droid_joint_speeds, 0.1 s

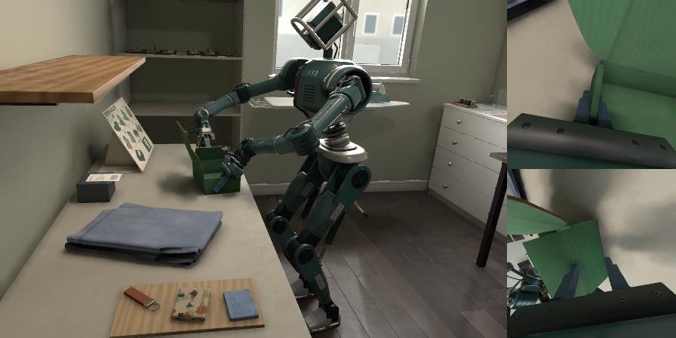R joints 61 46 -80 81 114 -56 17, 495 -142 75, -1 68 -73, 2 -73 -68, 46. L joints 61 30 -98 99 18 -68 91, 517 98 26, 65 0 -76, 2 -100 1, 9. Torso joints 379. Base. Camera 855 1468 600, -32 -89 -33, -95 32 4

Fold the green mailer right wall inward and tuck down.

[0.33, -0.22, -0.31, 0.16, -0.58, -0.05, 0.69, 0.56, 0.00, 0.00, 0.00, 0.00, 0.00, 0.00, 0.00, 0.96, 0.000, 0.000, 0.000, 0.00]
